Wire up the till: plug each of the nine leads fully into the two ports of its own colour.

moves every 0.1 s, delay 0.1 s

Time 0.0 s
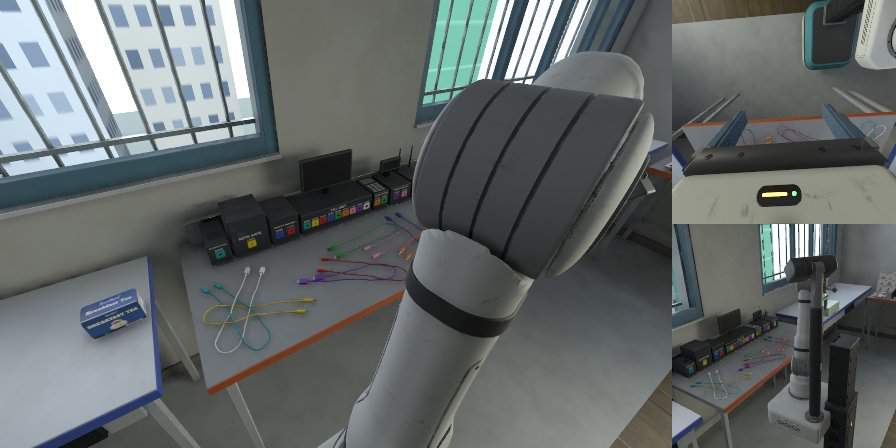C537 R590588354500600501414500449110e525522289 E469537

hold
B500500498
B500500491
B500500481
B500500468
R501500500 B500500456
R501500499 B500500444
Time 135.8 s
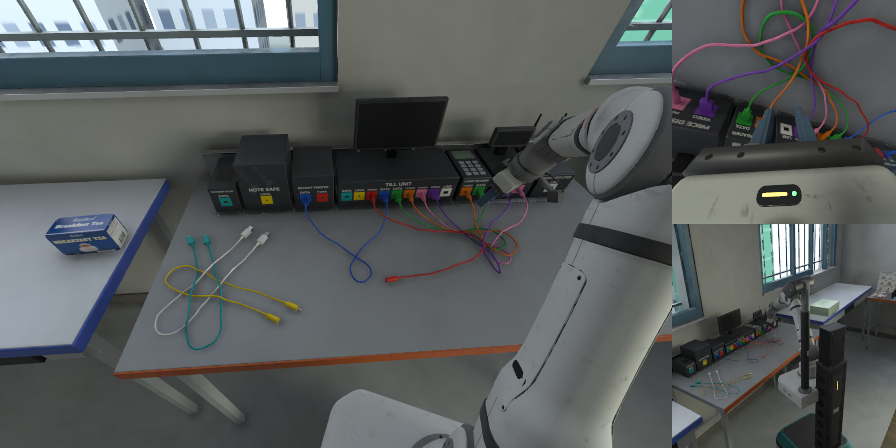C546 R589629389477594527426501433030e568534300 E517546

R442502460499469501500
R443503459499470500500
R443504459500471500500
R444505459500471500500
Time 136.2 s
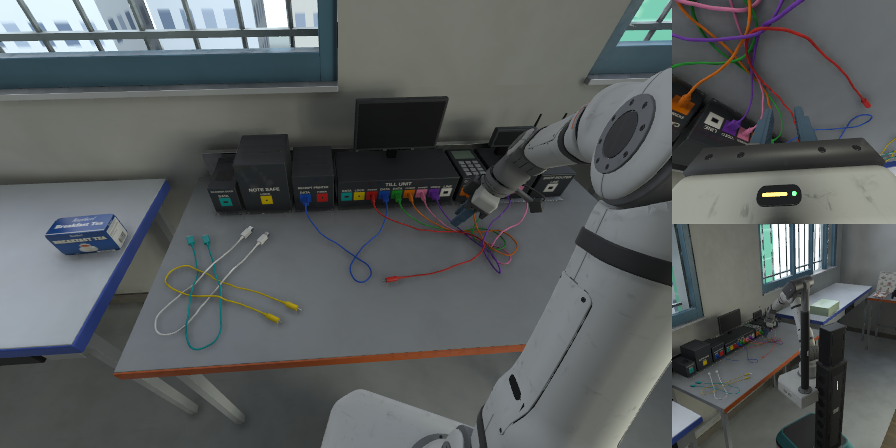C546 R568630375470594516456501410030e559527291 E517546

R445507460499470501500
R447509461499470501500
R450511464499472500500
R457511469500478500500
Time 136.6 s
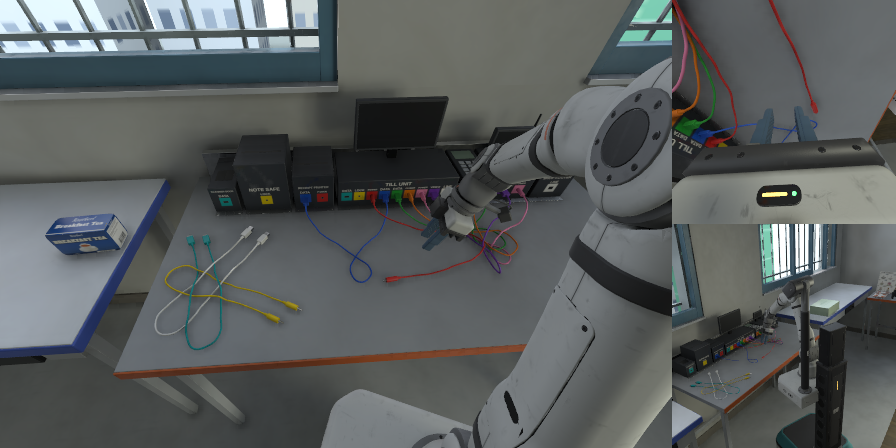C546 R547634359466594503495501400030e551524285 E517546

R465510474500483501500
R474508480500487501500
R481507486499490500500
R487505491499494500500
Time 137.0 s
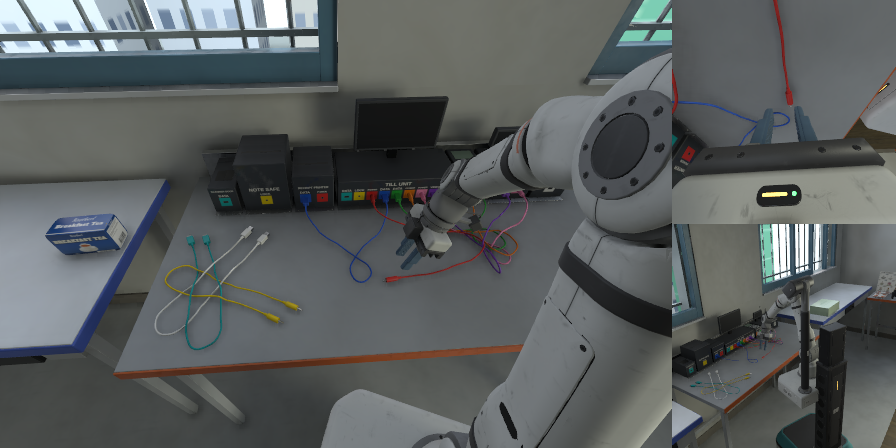C546 R535638350466594496516501401030e547523283 E517546

R492503494500496500500
R496501497
R498500499500499500500
R499500500
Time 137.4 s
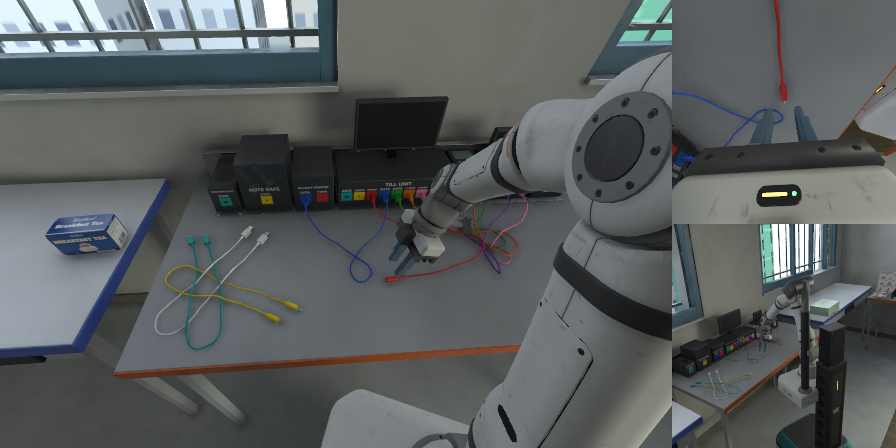C546 R532638348466594494520501402030e547522283 E517546

hold
hold
hold
R501504500
R501509499
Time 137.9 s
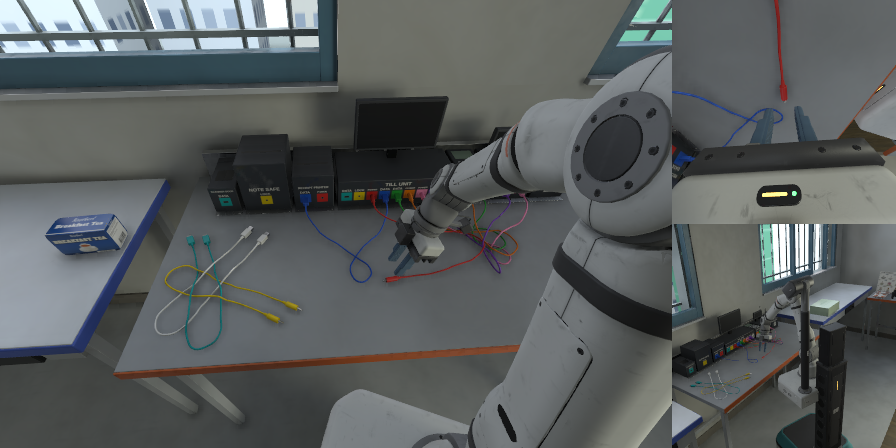C546 R532639348466594494519501402030e547523283 E517546

R501518499
R501524499500501501500
R501524500
R501521500
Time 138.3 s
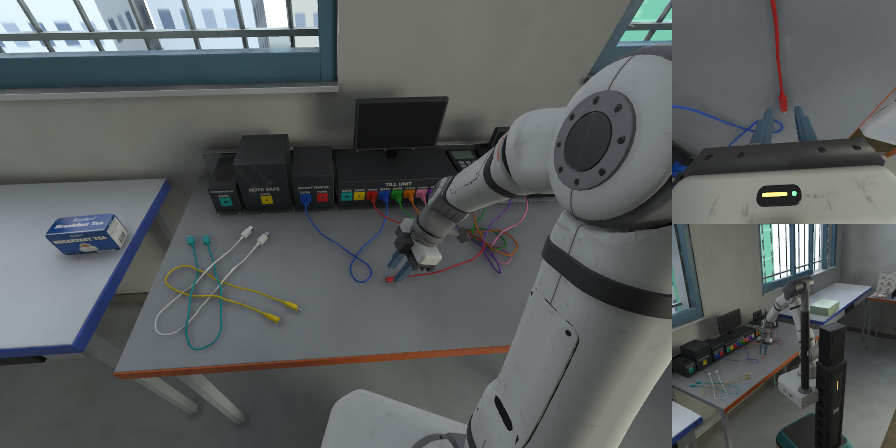C546 R533648348465594494518501402030e547525289 E517546

R500515500
R500509500
R500503500
R500502500500500500470
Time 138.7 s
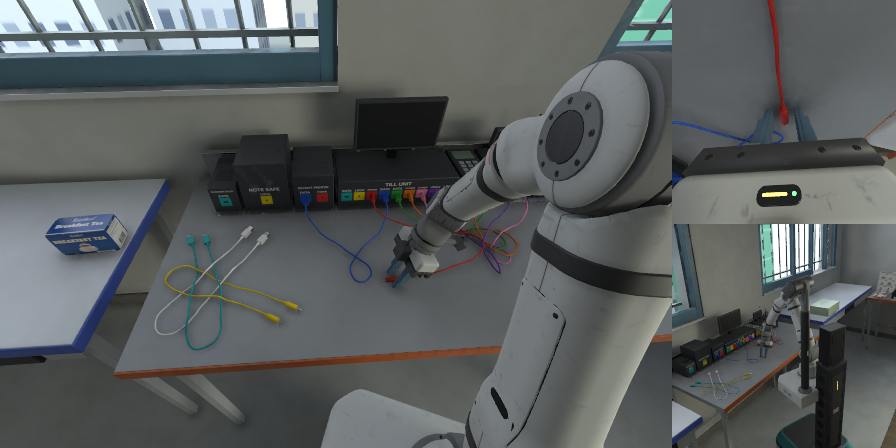C546 R533652348465594494518501402030e548526292 E517546

hold
hold
hold
hold
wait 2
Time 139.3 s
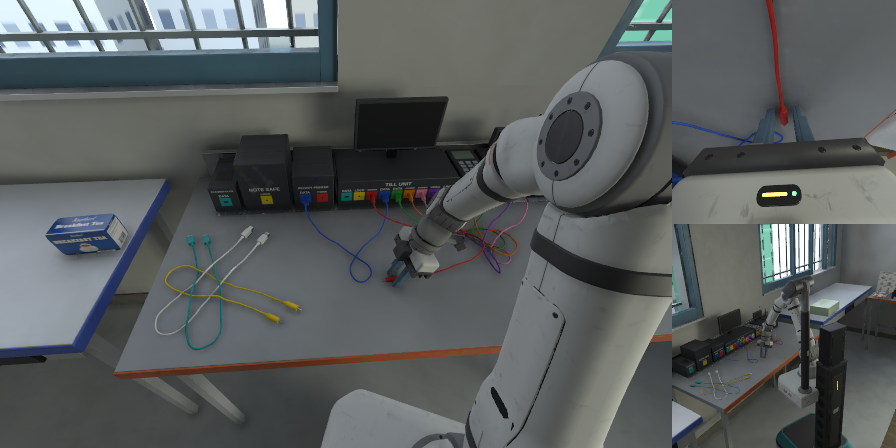C546 R533652348465594494519501402016e548526292 E517546

hold
hold
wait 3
R499494500
R498485501500502500500
